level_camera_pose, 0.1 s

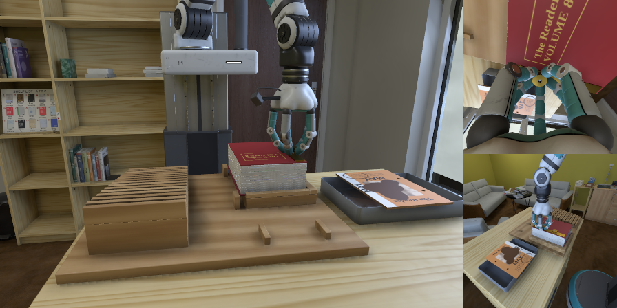R 143 172 692, 0 100 1, 49 -1 87, 20, tips 0 -19 146, 17 -6 146, 10 15 147, -10 14 146, -17 -6 146. Base. Camera 303, 0 26 96, 100 1 0
R536543423500600501549499587020t500500500i500500500m500500500r500500500l500500500 B500500500

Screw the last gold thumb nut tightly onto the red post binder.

R536543423500600501583499556005t500510495i485506491m489484489r509486491l517506490
